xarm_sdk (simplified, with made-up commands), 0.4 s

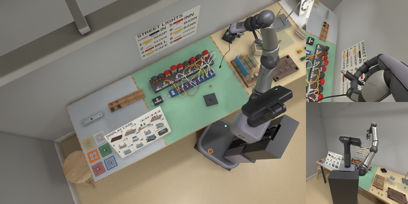R 387 -253 648, 4 -9 -99, 93 37 0, 1, tips 14 29 90, 16 46 91, 5 38 53, -8 36 47. Base. Camera 295 443 1687, 22 -17 -96, -82 -56 -9
arm.set_servo_cartesian([387.4, -252.9, 648.4, -179.9, 5.8, 111.6])
arm.set_gripper_position(7)
arm.move_thumb(14.1, 29.0, 89.9)
arm.move_index(15.9, 46.2, 91.3)
arm.move_middle(5.2, 38.4, 52.7)
arm.move_ring(-8.4, 36.0, 46.9)
base.move(0.0, 0.0, 0.0)

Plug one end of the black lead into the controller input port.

arm.set_servo_cartesian([362.7, -154.4, 647.5, -180.1, -19.3, 131.8])
arm.set_gripper_position(5)
arm.move_thumb(17.1, 48.7, 77.0)
arm.move_index(19.9, 27.2, 76.4)
arm.move_middle(5.2, 38.3, 52.8)
arm.move_ring(-8.4, 35.9, 47.0)
base.move(-0.1, 0.2, 0.0)
